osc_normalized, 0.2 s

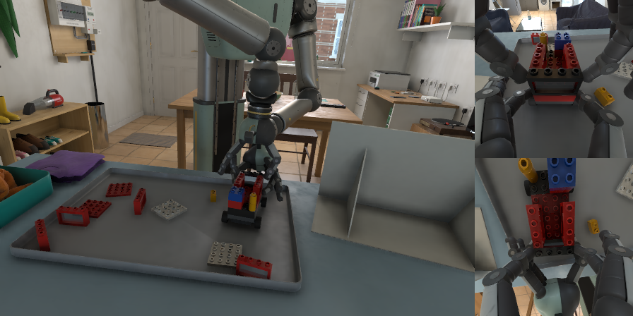R 453 -224 98, 1 -4 -100, -72 -70 2, 61, tips 0 -40 144, 23 79 145, 0 39 147, -23 78 145. L 452 -222 48, 63 -65 -43, -74 -67 -7, 58, tips 0 40 145, 23 -77 145, 0 -36 146, -23 -78 145. Base. Camera 984 -638 410, -76 52 -38, 54 84 6

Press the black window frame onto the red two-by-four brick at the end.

[0.000, 0.000, 0.000, 0.000, 0.000, 0.000, -0.11, 0.000, -0.041, 0.004, 0.000, 0.044, -0.025, 0.000, 0.043, 0.002, 0.000, 0.046, -0.023, 0.000, 0.000, 0.000, 0.000, 0.000, 0.000, 0.32, 0.000, 0.000, 0.000, 0.000, 0.000, 0.000, 0.000, 0.000, 0.000, 0.000, 0.000, 0.000, 0.000, 0.000, 0.000]
